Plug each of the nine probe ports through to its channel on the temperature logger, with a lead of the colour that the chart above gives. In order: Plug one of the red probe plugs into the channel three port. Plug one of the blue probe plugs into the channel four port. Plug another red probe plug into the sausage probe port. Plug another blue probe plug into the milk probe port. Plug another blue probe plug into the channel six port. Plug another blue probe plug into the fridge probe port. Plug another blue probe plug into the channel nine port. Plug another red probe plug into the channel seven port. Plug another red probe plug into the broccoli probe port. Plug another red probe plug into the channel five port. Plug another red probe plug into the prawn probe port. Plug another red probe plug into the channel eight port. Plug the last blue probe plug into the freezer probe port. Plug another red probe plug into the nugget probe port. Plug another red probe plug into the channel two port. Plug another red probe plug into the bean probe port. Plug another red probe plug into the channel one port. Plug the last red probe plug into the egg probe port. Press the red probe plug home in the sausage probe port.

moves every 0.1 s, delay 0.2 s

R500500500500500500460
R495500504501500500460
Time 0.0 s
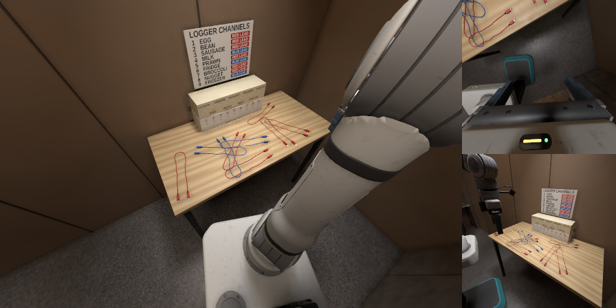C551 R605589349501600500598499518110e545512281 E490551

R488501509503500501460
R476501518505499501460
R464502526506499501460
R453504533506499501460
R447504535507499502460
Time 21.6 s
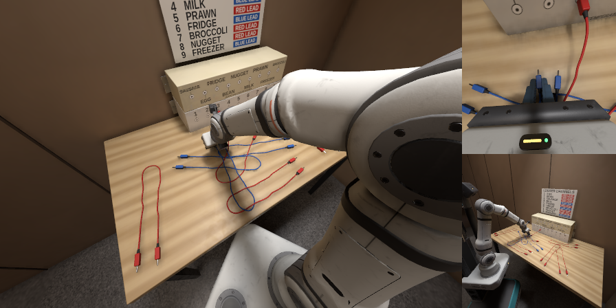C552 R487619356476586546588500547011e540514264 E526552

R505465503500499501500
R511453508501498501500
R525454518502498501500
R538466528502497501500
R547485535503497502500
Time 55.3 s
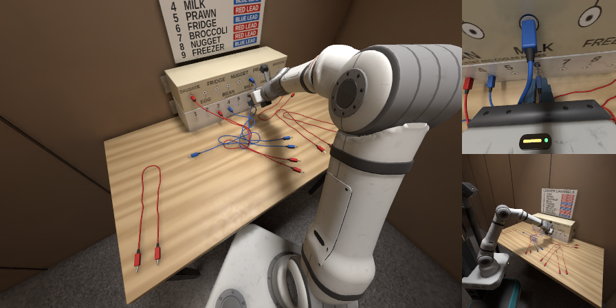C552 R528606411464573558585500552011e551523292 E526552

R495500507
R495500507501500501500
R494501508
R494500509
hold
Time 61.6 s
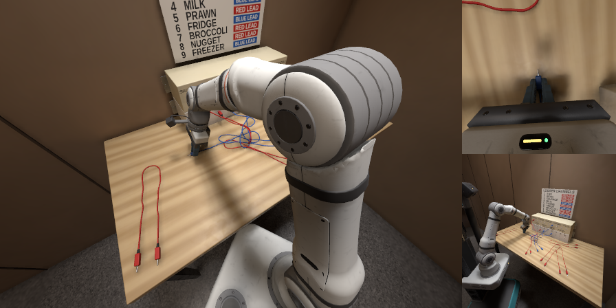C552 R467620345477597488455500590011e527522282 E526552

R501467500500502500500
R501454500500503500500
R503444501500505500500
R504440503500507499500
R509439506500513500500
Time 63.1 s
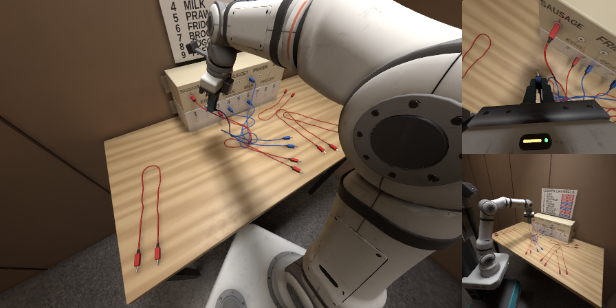C552 R490577360477597512546500589011e541515269 E526552

R513504544500528500500
R499506544500518499500
R491506537500509500500
R488504525501503500500
R491503517
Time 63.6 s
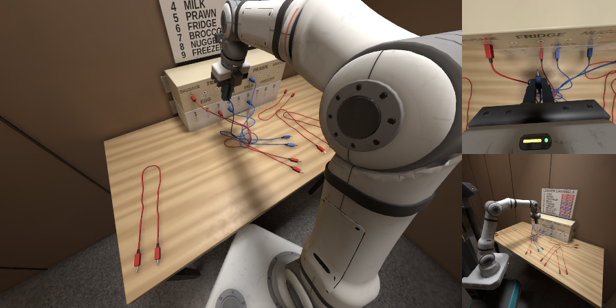C552 R499578379486597521584500555011e539518278 E526552

R495501507
R498500502
hold
hold
hold
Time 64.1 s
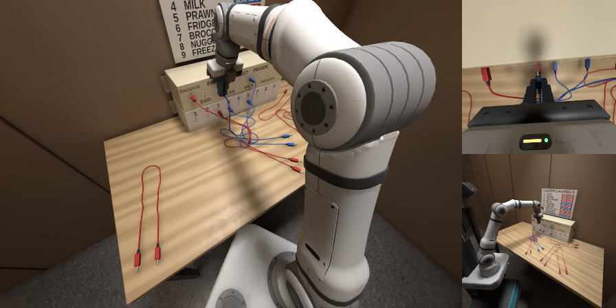C552 R496580386486597522585500553011e536522286 E526552

R499499502
R498499503
R498499504
R498499504
R497499504
R497500505
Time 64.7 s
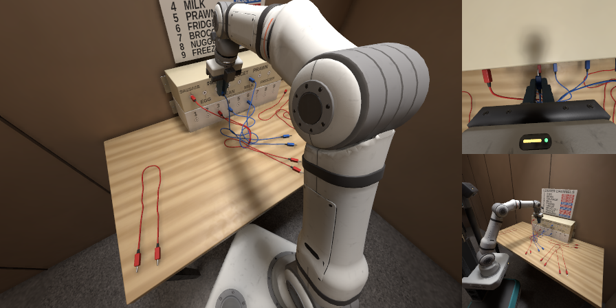C552 R495579387486597522585500553011e536523287 E526552

R497500505
R497500505
R496500506
R495500507501500501500
R495499507502500501500
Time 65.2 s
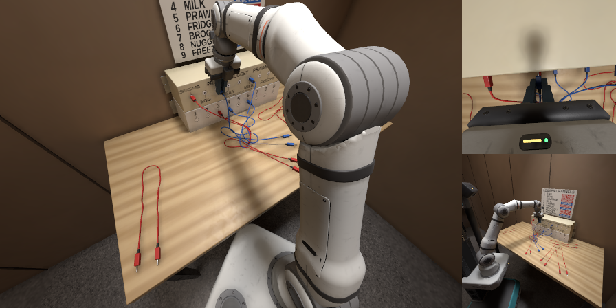C552 R494579390487597522585500553011e535524290 E526552

R496499507502500501500
R495499508
R494499509
hold
hold
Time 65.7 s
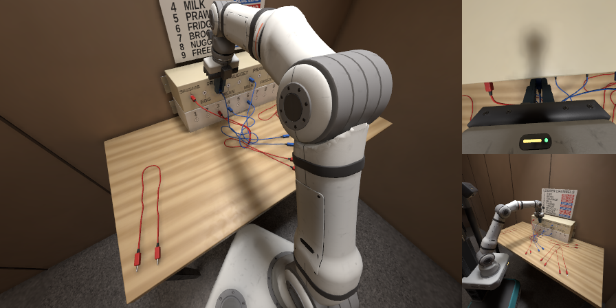C552 R492579392487597522585500553011e533526292 E526552

R499499502
R501499498501500501500
hold
hold
R501499498499500499518
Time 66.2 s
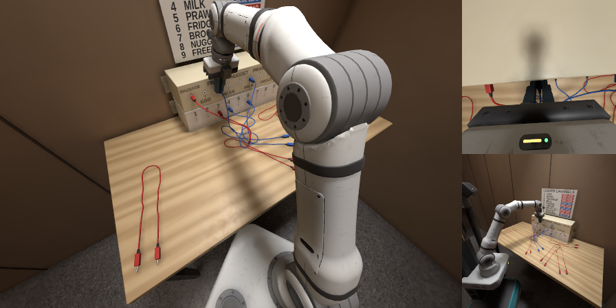C552 R492579392486596522585500553011e534525292 E526552

hold
R504496494500501500500
R509493488501502500500
R518487476501505501500
R526484468501510501500
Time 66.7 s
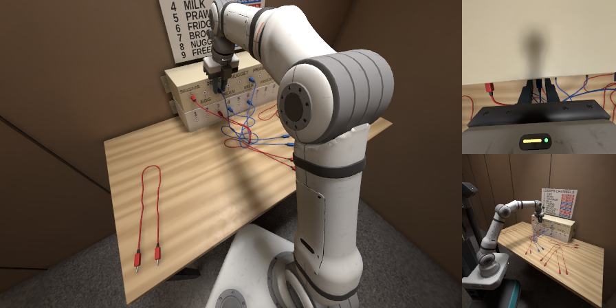C552 R493579391486597522585500552029e534525291 E526552

R536487465503518501500
R542494468504526501500
R544504478505531501500
R541512488505534500500
R539518495505535499500
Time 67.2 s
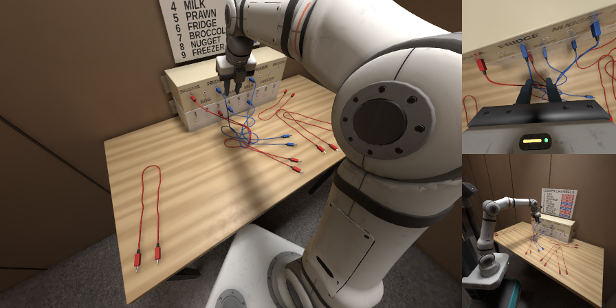C552 R507574377491595529595500530029e543515271 E526552

R539518497506535499500
R539518497506535498500
R539519496506535497500
R539520496506535497500
R541520495506535496500
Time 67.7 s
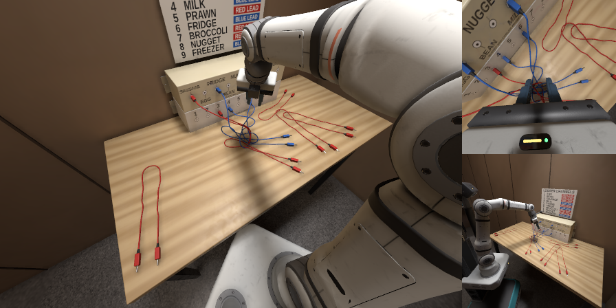C552 R528581373512591539596500470029e547513262 E526552

R541520495505535495500
R541521494504535495500
R541523493503535495500
R540526492503534494500
R533529493502528495500
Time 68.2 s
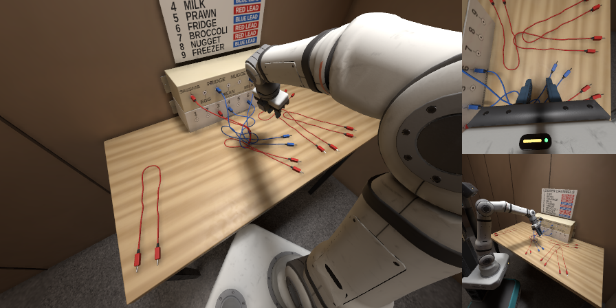C552 R548592370540586531561500421029e547514266 E526552

R525530495501520496500
R515525497500512498500
R506518499
R501509499
hold
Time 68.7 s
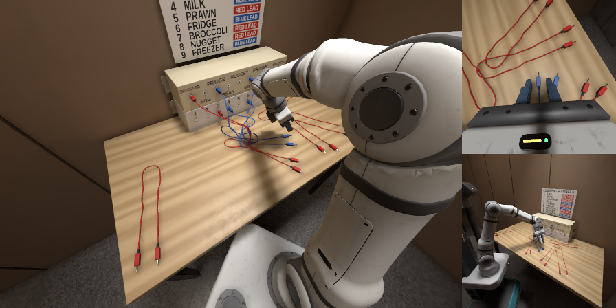C552 R563606367556582512522499403029e546517277 E526552

hold
hold
R501504501501502500500
R502509503501503500500
R503515503500503500500
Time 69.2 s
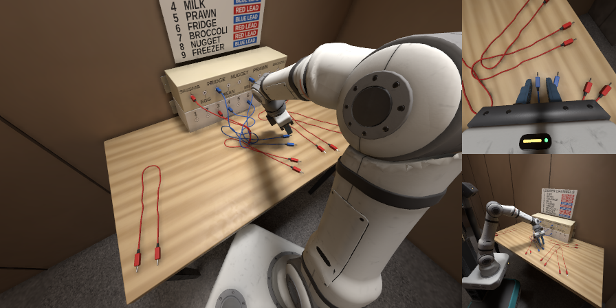C552 R564608367556582512521499402029e546518279 E526552

R502518503500503500500
R501519501
R500516501
R500510500
R500506500
